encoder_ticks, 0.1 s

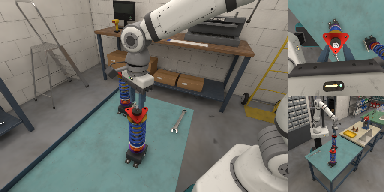R joints -32 11 109 0 60 115, 444 238 339, 1 0 -100, 99 12 1, 40. Torso joints 476. Camera 112 446 652, 66 -47 -59, -56 -82 3
1684,2169,3290,2043,2730,3359,40,476

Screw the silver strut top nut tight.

1685,2170,3290,2046,2730,3046,40,476
